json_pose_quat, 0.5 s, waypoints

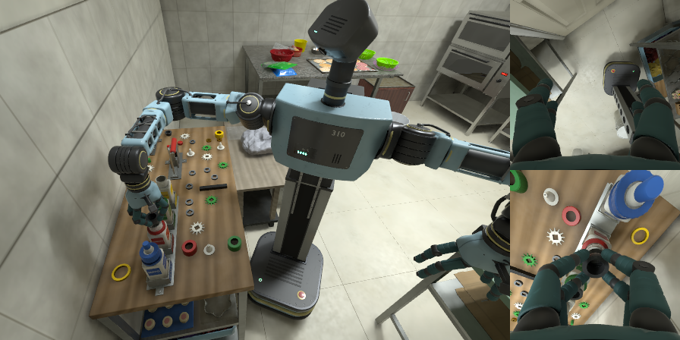R 408 -430 1041, 0 0 -100, 86 -52 0, 15, tips 19 -15 130, 19 16 131, -19 18 131, -19 -16 131. L 362 340 1140, 0 0 -100, 0 -100 0, 112, tips 19 66 131, 19 -66 131, -19 -66 131, -19 66 131. Base. Camera 724 -18 1628, -72 -22 -66, -33 94 5
{"right": {"position": [0.408, -0.430, 1.041], "rotation": [0.001, -0.871, -0.491, 0.000], "gripper": 0.015, "thumb": [0.019, -0.015, 0.130], "index": [0.019, 0.016, 0.131], "middle": [-0.019, 0.018, 0.131], "ring": [-0.019, -0.016, 0.131]}, "left": {"position": [0.362, 0.340, 1.140], "rotation": [0.000, -1.000, 0.000, 0.001], "gripper": 0.112, "thumb": [0.019, 0.066, 0.131], "index": [0.019, -0.066, 0.131], "middle": [-0.019, -0.066, 0.131], "ring": [-0.019, 0.066, 0.131]}, "base": [0.000, 0.000, 0.000]}

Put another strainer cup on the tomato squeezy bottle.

{"right": {"position": [0.408, -0.429, 1.020], "rotation": [0.000, -0.869, -0.494, -0.004], "gripper": 0.000, "thumb": [0.018, -0.010, 0.129], "index": [0.019, 0.007, 0.128], "middle": [-0.019, 0.010, 0.128], "ring": [-0.019, -0.007, 0.128]}, "base": [0.000, 0.000, 0.001]}
